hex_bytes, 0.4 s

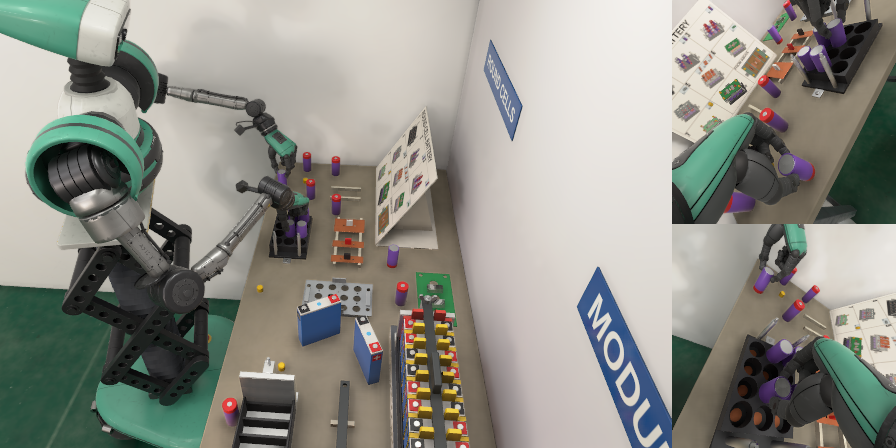R -121 913 1067, 1 100 1, 32 -1 95, 14, tips 14 26 124, 15 65 125, 7 45 62, -10 43 56, -22 42 51. L -164 922 1333, 0 100 0, -83 0 56, 14, tips 15 -25 124, 16 -63 125, 6 -43 71, -10 -40 63, -21 -39 57. Base. Camera 1785, 1 65 76, 100 -1 0

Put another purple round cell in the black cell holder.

80080281A800800800FF07F971A8407E28DE84A8008008008008008008008008008357D175B7FE80281DFFF8008008008008008008027FC7C38028057CF7F97F57D6800800800
